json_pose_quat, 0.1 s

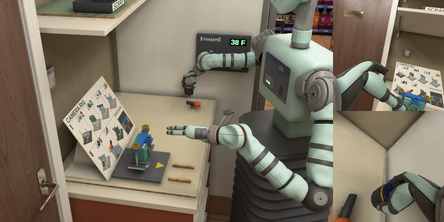R 218 -642 100, -1 0 -100, 61 -79 0, 42, tips 12 13 104, 19 67 105, 3 67 105. L 433 86 295, 26 -86 -45, -95 -16 -25, 81, tips 13 10 103, 18 -89 104, 3 -89 105. Base. Camera 695 1130 952, -17 -86 -48, -98 20 -1
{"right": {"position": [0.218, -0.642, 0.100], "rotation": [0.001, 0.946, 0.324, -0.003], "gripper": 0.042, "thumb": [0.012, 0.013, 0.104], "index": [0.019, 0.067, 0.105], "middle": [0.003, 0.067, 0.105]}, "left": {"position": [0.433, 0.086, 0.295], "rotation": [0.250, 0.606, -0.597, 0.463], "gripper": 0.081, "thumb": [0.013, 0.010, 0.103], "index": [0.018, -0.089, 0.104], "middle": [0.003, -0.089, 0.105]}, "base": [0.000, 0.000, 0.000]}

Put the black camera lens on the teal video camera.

{"right": {"position": [0.225, -0.627, 0.107], "rotation": [0.024, 0.930, 0.365, -0.039], "gripper": 0.027, "thumb": [0.015, 0.049, 0.092], "index": [0.017, 0.044, 0.100], "middle": [0.004, 0.052, 0.101]}}
